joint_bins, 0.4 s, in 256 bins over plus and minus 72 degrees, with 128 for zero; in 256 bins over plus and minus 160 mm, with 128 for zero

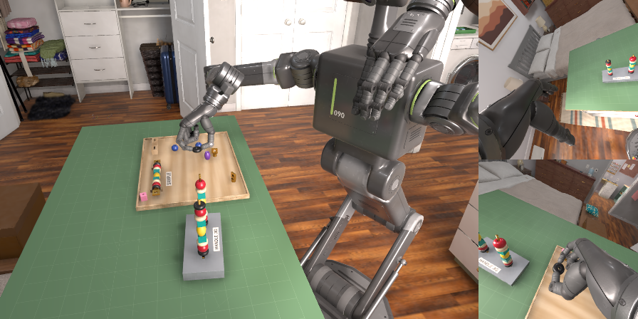R joints 62 64 -52 132 50 -90 93, 438 -244 172, 15 27 -95, 88 -48 0, 12, tips 18 28 107, 18 64 109, 6 45 65, -10 42 58, -22 41 53. L joints 132 53 -76 112 98 -105 60, 362 217 439, 0 0 -100, -100 0 0, 96, tips 15 12 123, 21 -106 124, 4 -106 125, -13 -107 122, -28 -104 102. Torso joints 313. Base. Camera 887 484 643, -55 -66 -51, -77 64 0

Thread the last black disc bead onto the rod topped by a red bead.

143 94 120 110 120 106 138 22 128 127 129 128 128 128 128 128 129 128 128 129 129 128 129 128 128 128 128 128 128 128 255 128 128 128 128 128 128 128 128 128 128 128 128 128 128 128 128 128 128 128
